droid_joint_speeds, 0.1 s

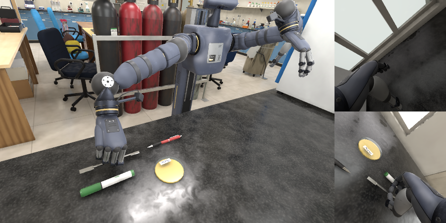R joints 98 37 112 43 104 62 85, 517 -755 16, 0 -21 -98, 100 1 0, 0, tips 17 37 107, 19 53 108, 6 43 68, -9 41 61, -21 40 55. L joints 110 7 -81 82 -107 94 -107, 561 -61 243, 0 0 -100, -100 0 0, 96, tips 15 12 123, 21 -106 124, 4 -106 125, -13 -107 122, -28 -104 102. Torso joints 542. Camera 866 -823 409, -70 48 -53, 52 85 9

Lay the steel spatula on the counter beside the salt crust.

[0.12, -0.03, -0.10, 0.04, -0.06, 0.07, 0.05, 1.00, 0.000, 0.000, 0.000, 0.000, 0.000, 0.000, 0.000, 0.000, 0.000, 0.000, 0.000, 0.000, 0.000, 0.000, 0.000, 0.00, 0.00, 0.00, 0.01, 0.00, 0.00, 0.00, 0.00, 0.000, 0.000, 0.000, 0.000, 0.000, 0.000, 0.000, 0.000, 0.000, 0.000, 0.000, 0.000, 0.000, 0.000, 0.000, 0.000]
